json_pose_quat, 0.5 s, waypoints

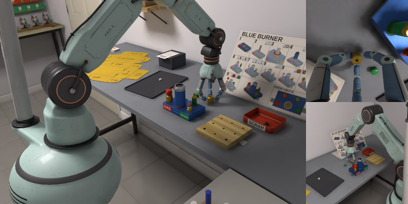R 513 -162 889, -1 0 -100, -6 100 0, 40, tips 0 -28 147, 24 14 146, -24 14 147. Base. Camera -367 -664 1404, 64 61 -46, 65 -75 -9
{"arm": {"position": [0.513, -0.162, 0.889], "rotation": [0.006, 0.032, -0.999, -0.002], "gripper": 0.040, "thumb": [0.000, -0.028, 0.147], "index": [0.024, 0.014, 0.146], "middle": [-0.024, 0.014, 0.147]}, "base": [0.000, 0.000, 0.000]}

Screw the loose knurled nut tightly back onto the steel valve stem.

{"arm": {"position": [0.513, -0.162, 0.881], "gripper": 0.034, "thumb": [0.000, -0.023, 0.147], "index": [0.020, 0.012, 0.146], "middle": [-0.020, 0.012, 0.147]}}
